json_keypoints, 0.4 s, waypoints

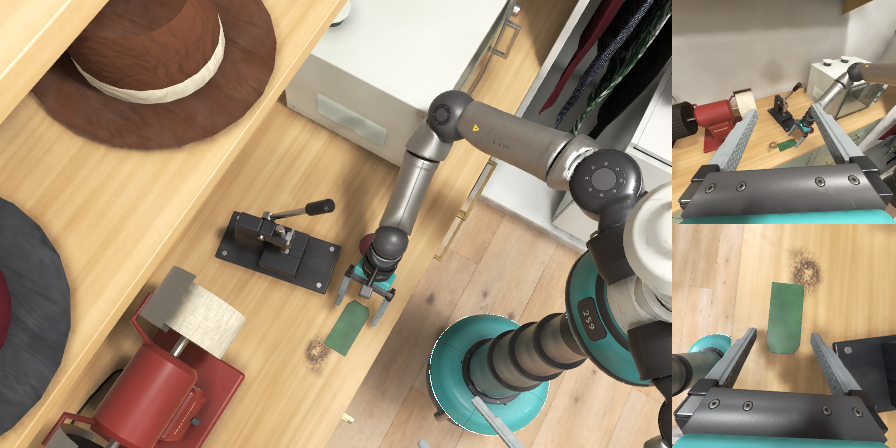R 400 -175 31, 35 35 -87, 71 -71 0, 80. L 360 99 522, 33 -89 -31, -92 -38 10, 80. Camera 524 79 1397, -9 -32 -94, -97 24 1
{"right": {"points": [357.6, -217.1, 135.2, 364.3, -139.6, 31.1, 435.1, -210.1, 31.1]}, "left": {"points": [320.3, 206.3, 559.1, 314.4, 80.4, 527.2, 406.4, 118.4, 517.3]}}

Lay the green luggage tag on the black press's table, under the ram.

{"right": {"points": [358.1, -216.3, 118.8, 364.8, -138.8, 14.7, 435.6, -209.4, 14.7]}, "left": {"points": [320.0, 206.3, 559.5, 314.1, 80.4, 527.6, 406.1, 118.3, 517.7]}}
